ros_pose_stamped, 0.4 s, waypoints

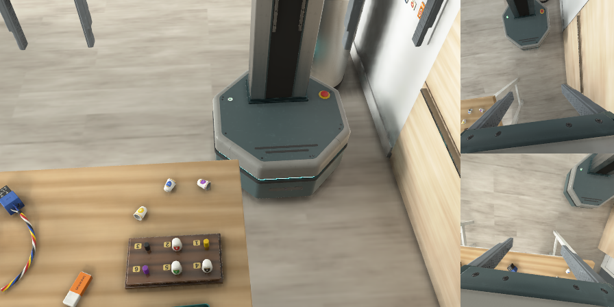R 470 -597 211, 8 1 -100, 2 100 1, 128. L 556 51 249, 0 0 -100, 0 100 0, 128. Camera 1224 -287 797, -60 4 -80, 6 100 0
right_pose: {position: {x: 0.4696, y: -0.5971, z: 0.2110}, orientation: {x: 0.012, y: 0.999, z: 0.006, w: 0.042}}
right_gripper: {position: 0.1280}
left_pose: {position: {x: 0.5556, y: 0.0513, z: 0.2490}, orientation: {x: 0.001, y: -1.000, z: -0.001, w: 0.001}}
left_gripper: {position: 0.1280}

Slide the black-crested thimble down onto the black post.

right_pose: {position: {x: 0.5207, y: -0.6545, z: 0.1817}, orientation: {x: 0.020, y: 0.983, z: 0.012, w: 0.182}}
left_pose: {position: {x: 0.5558, y: 0.0514, z: 0.2488}, orientation: {x: 0.000, y: -1.000, z: -0.001, w: 0.000}}
